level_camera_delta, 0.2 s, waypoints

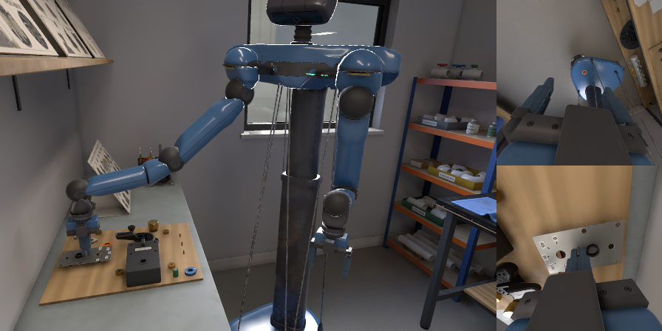R -538 638 984, 0 100 0, -95 0 -30, 4. L 275 601 874, 0 100 0, -89 0 45, 94. Base. Camera 1541, 1 30 95, 100 -4 0

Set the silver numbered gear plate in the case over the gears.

R501481501500500500496 L500500500 B500500500
